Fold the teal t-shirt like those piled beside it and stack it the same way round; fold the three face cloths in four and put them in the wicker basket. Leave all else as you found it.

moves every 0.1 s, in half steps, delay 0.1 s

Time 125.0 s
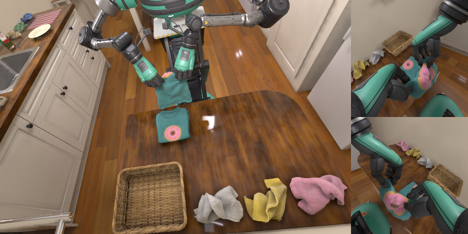C555 R454638394521593529546517413001t517541624i522558627m504556625r487551622l472551610e367604453 L476637397476594526530482594001t516457622i516440626m503442625r487448622l472446609e577605430

R469506518504500501500 L467506519504500501500
R480506512t503535481 L478506514
R487506507502500502500l500499500 L487506507
R493508497 L495510497
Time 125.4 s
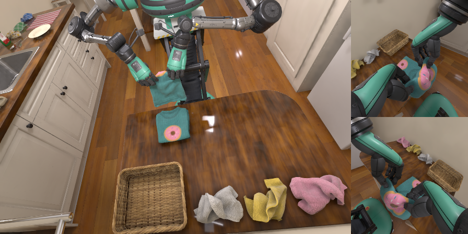C555 R447640398520593532546520413001t518540624i523557627m503556626r487550622l472551610e361595458 L469638401475593528530480593001t516457622i516440626m503442625r487448622l472446609e571608427

R498514488 L499514486
R502516479 L502514479
R503514473 L503512473
R502510467 L502510469
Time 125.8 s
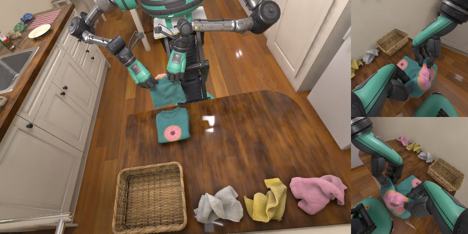C555 R447642396520592532546521414001t518540624i523558627m503556626r487551622l472550610e362597457 L468641399475593528530479593001t516457622i516440626m503442625r487448622l472446609e570609427

R501508465502500500500 L501508465502500500500
R501506463 L501506463502500502500
R501506463502500500500 L503506463502500502500
R503506465502500500500 L503508465502500500500
